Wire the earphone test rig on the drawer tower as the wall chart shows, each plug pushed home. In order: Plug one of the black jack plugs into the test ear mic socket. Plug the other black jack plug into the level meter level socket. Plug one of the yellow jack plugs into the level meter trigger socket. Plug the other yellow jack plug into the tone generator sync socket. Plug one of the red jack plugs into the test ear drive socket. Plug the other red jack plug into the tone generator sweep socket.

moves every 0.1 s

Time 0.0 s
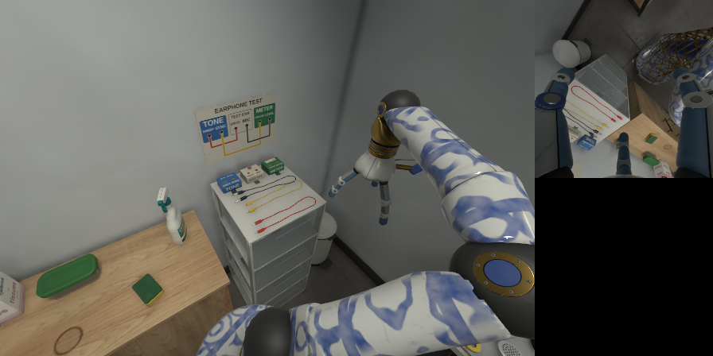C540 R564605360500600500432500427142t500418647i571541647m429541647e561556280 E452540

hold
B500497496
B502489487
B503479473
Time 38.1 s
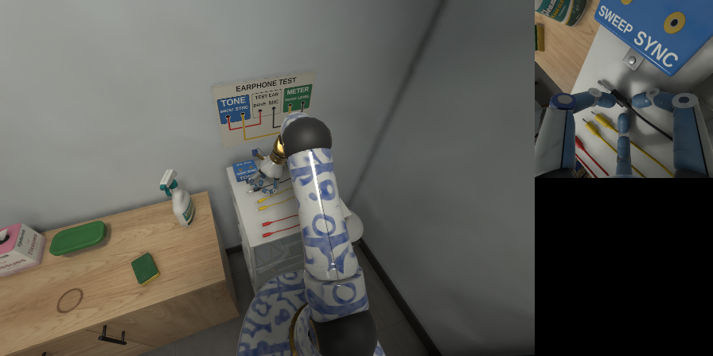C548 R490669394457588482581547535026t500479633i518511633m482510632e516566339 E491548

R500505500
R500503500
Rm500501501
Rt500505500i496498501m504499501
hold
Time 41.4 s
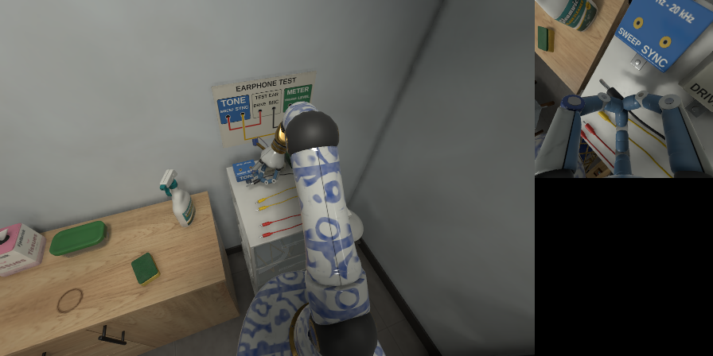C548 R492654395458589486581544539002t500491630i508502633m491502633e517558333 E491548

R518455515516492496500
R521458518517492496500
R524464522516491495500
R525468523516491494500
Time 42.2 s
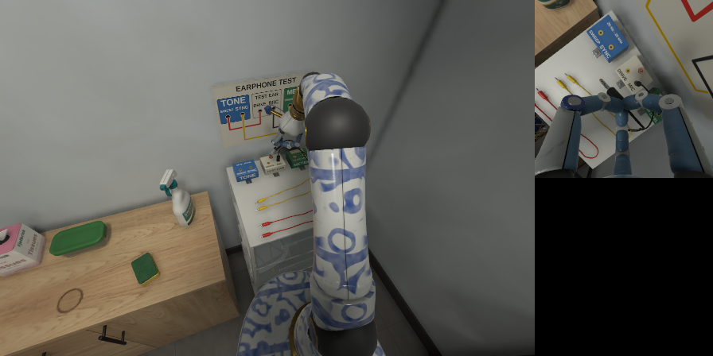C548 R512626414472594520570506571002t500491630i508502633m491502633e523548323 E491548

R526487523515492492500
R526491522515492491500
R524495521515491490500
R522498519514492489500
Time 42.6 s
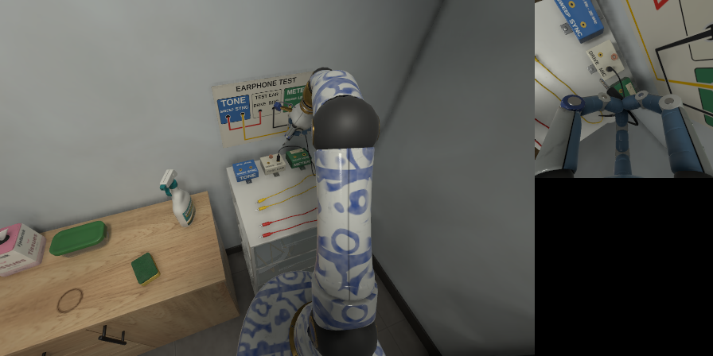C548 R522622422479592534562485577002t500491630i508502633m491502633e526547322 E491548

R520500517514492489500e498498497
R518503514513492488500e498498497
R516506512513493488500
R514509511513493487500
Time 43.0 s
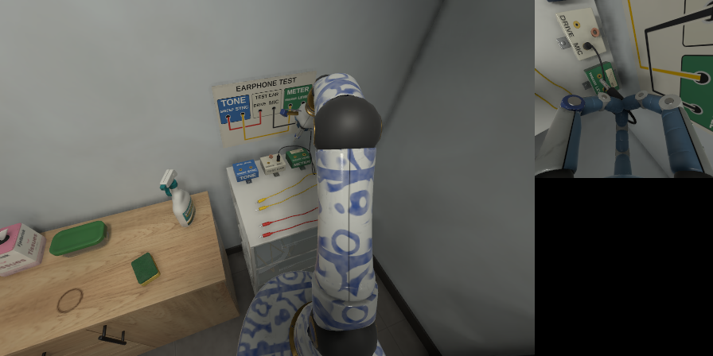C548 R531623431490585551546458578002t500491630i508502633m491502633e526546321 E491548

R511512508512493487500
R509514506512493487500
R508516505512494486500
R507518503512494485500
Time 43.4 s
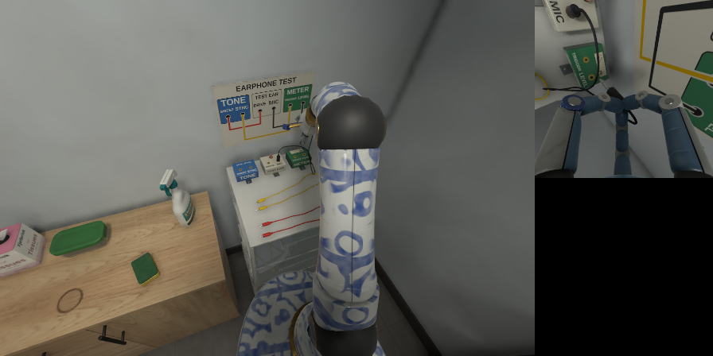C548 R536628434500576565528438573002t500491630i508502633m491502633e527546321 E491548

R503520501511494485500
R503520500510495486500
R502519500506497491500
R500518500
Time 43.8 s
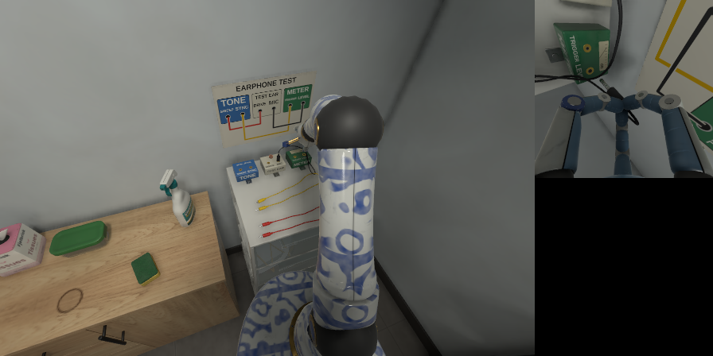C548 R537636435508566575510425565002t500491630i508502633m491502633e527547322 E491548

R500514500501500499500
R500509499
R501505499
hold
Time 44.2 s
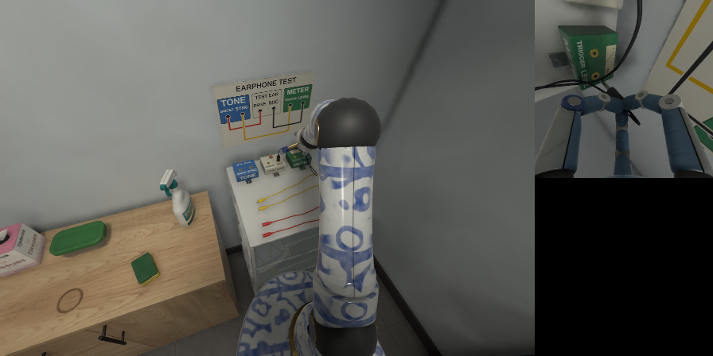C548 R537641435508565575509424565002t500491630i508502633m491502633e528549324 E491548

R500500500
hold
hold
hold
hold
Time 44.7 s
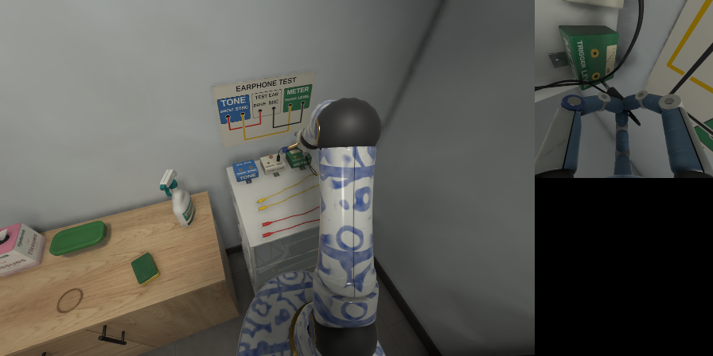C548 R537641435508565575509424565002t500491630i508502633m491502633e528549324 E491548

R501504501494504505500
R501508502490507508500
R501508503492505506500
R503506503
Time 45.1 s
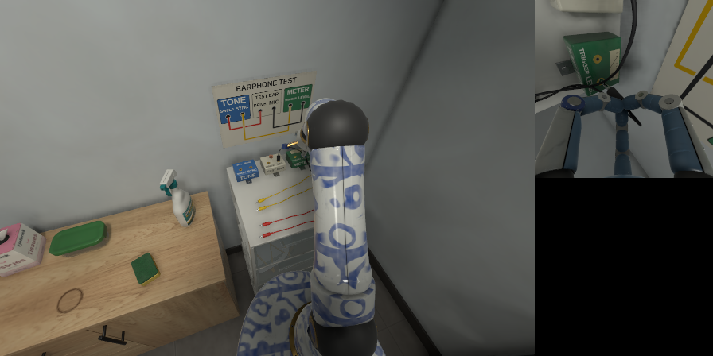C548 R538644435508573568519432571002t500491630i508502633m491502633e525551326 E491548

R505505502
R503505503
R502504502
R501503501
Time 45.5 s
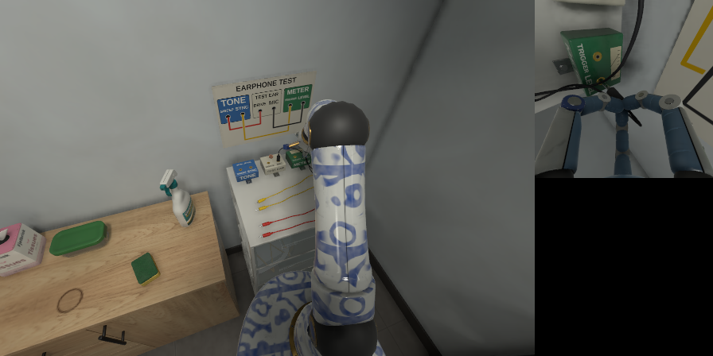C548 R539645436508573568519432571001t500491630i508502633m491502633e526552328 E491548

R500506499t500504498
R499508499
R499509499
R499508499499500501500m513494491
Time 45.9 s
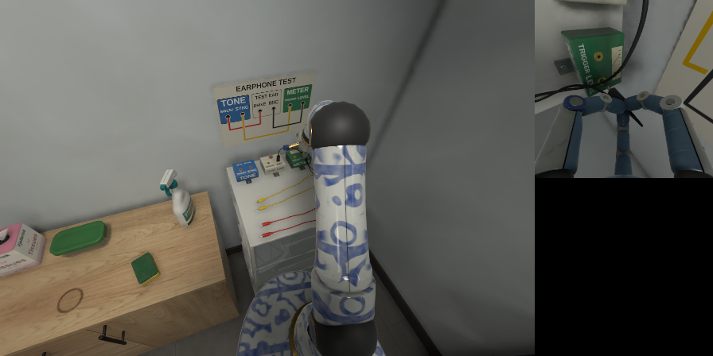C547 R539646437508572569519432570001t500493629i508504633m491504633e526552329 E491548

hold
hold
hold
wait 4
R498503500
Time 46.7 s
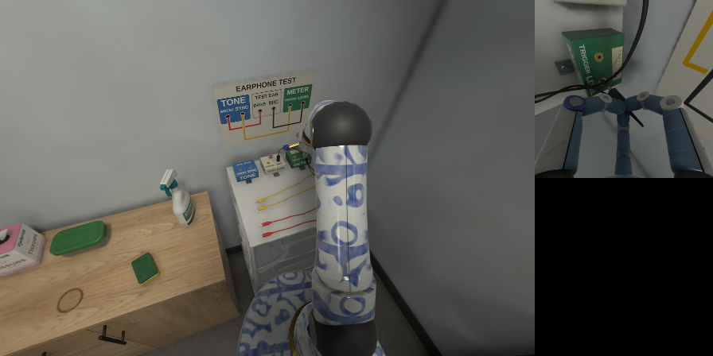C547 R539646436507573568520432570001t500493629i508504633m491504633e527552329 E491548

R498498500
R499493500
R500490500
R498489497i486494490m513495490
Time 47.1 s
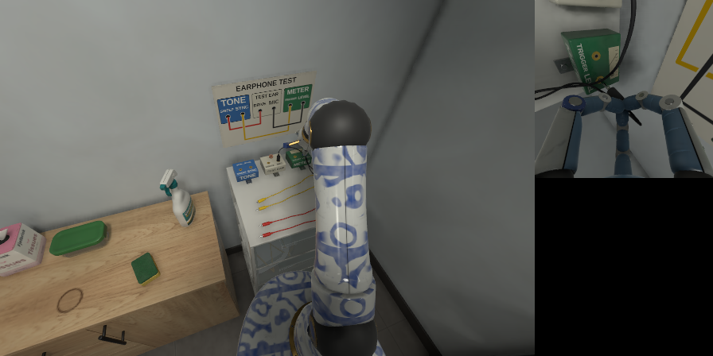C548 R539643436507573568520432571001t500492630i508503633m492502633e526551327 E491548

R496491496t500504498
R496494497
hold
Rm514495490
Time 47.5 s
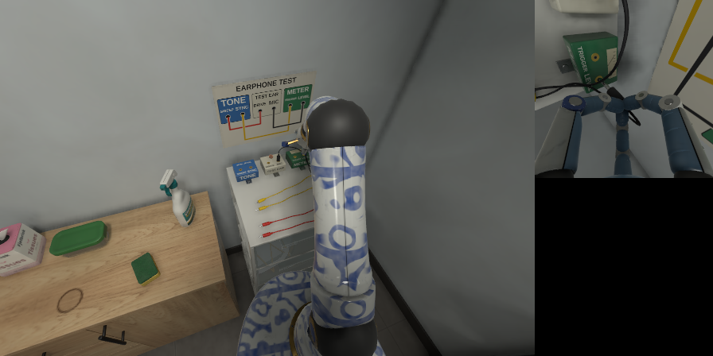C548 R538641435507573568520432571001t500492630i508502633m491502633e524550325 E491548

hold
hold
R500499499
hold
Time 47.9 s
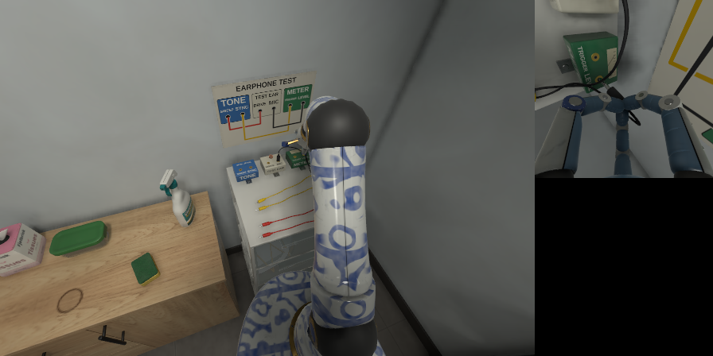C548 R538641435507573568520432571001t500492630i508502634m492502633e524550325 E491548

hold
hold
R501503500506497495500
R502506500511494490500
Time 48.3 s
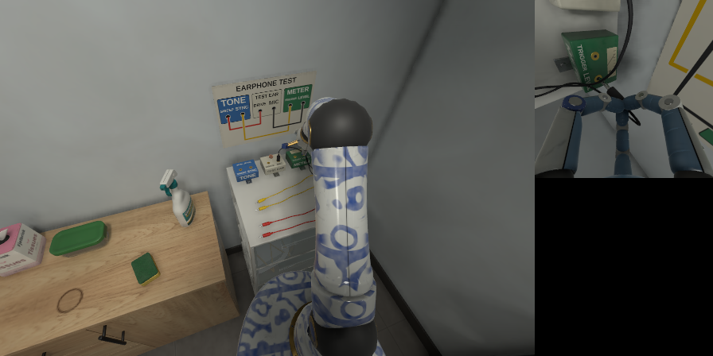C548 R538642435508569572514428568001t500492630i508502634m492502633e525549325 E491548

R502506499514493488500
R501506499514493488500
R501506499514493488500
R502506500513493490500
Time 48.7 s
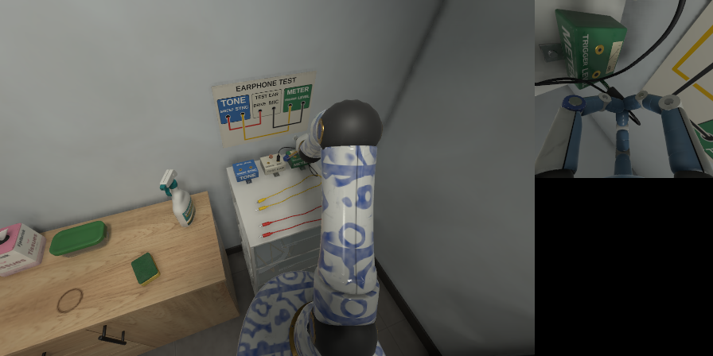C548 R538644435511552585495415553001t500492630i508502634m492502633e530551327 E491548

R502505502508495494500
R503505503
R503505504501500500500
R503505503
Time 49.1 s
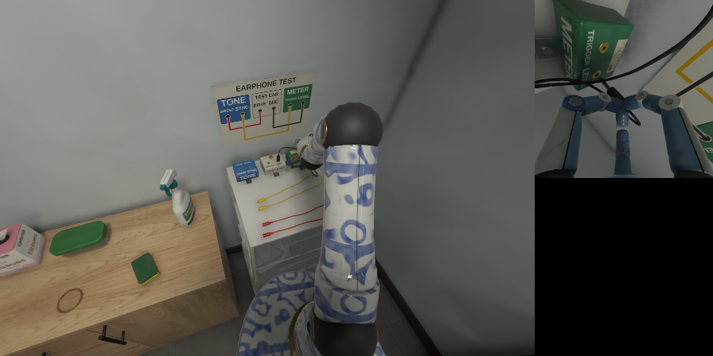C548 R539646436510547588490413548001t500492630i508502634m492502633e532553330 E491548

R502504502
R501506501
R500509500
R499511499
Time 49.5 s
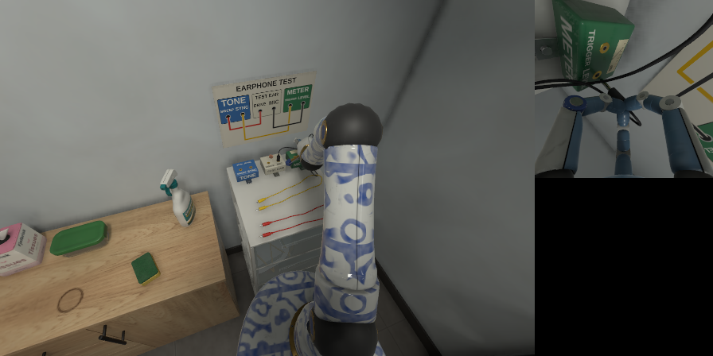C547 R540646437510546588490412547001t500493629i508504634m492504634e532554331 E491548

R499511499
hold
Rm514492490
hold
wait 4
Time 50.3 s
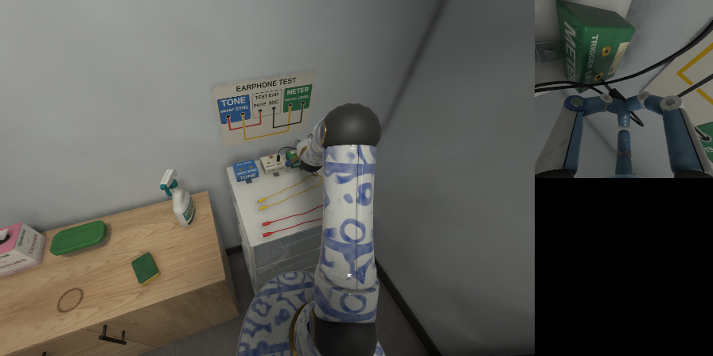C547 R539647437510546588490412547001t500494629i508505634m492505633e532554331 E491548

hold
R501506501
R500502501
R500499501
R500496501
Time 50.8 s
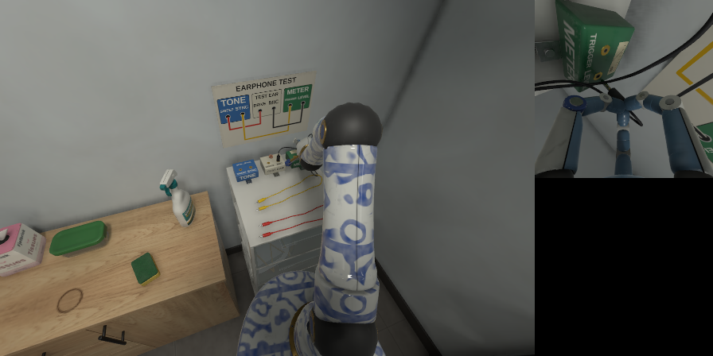C548 R539646436510547588490413548000t500493630i508503634m492504634e532554330 E491548

R500493501
R499491500
R497491497
R496492494
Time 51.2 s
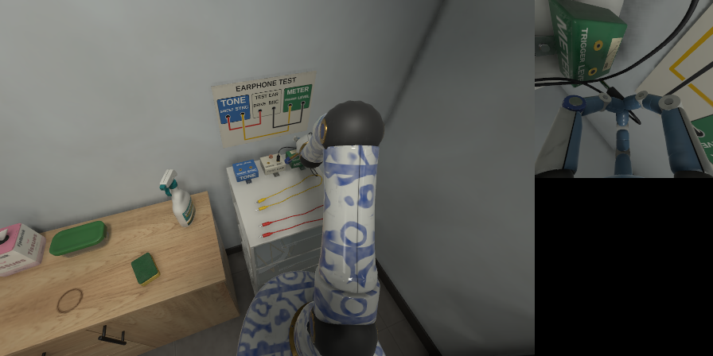C548 R538643435510547588490413548000t500492630i508502634m492502634e531552328 E491548

R498494496
hold
R500499500
hold
hold
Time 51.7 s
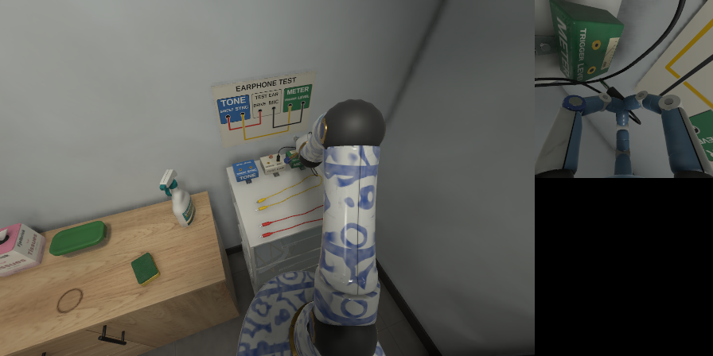C548 R538642435510547588490413548000t500492630i508502634m492502634e531550326 E491548

hold
hold
R500502500495502504500
R499503500490505508500
R499503500487506511500
